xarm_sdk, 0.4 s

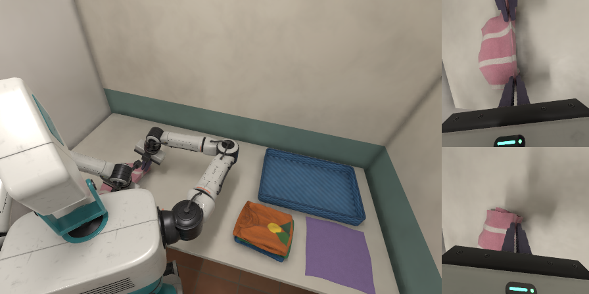R 506 -123 45, 23 29 -93, -55 -75 -37, 6. L 376 -16 47, 37 19 -91, -55 -74 -37, 7. Base. Camera -267 -194 887, 67 -28 -69, -32 -94 7
right.set_servo_cartesian([506.3, -123.0, 45.0, -158.1, -0.8, -36.9])
right.set_gripper_position(38)
left.set_servo_cartesian([376.4, -16.3, 46.9, -157.6, -9.9, -40.6])
left.set_gripper_position(48)
base.move(0.0, 0.0, 0.0)

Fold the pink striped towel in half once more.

right.set_servo_cartesian([502.1, -130.7, 45.4, -161.8, -1.2, -36.9])
right.set_gripper_position(231)
left.set_servo_cartesian([371.0, -22.9, 47.1, -160.8, -10.4, -40.0])
left.set_gripper_position(233)
base.move(-0.1, 0.0, 0.0)
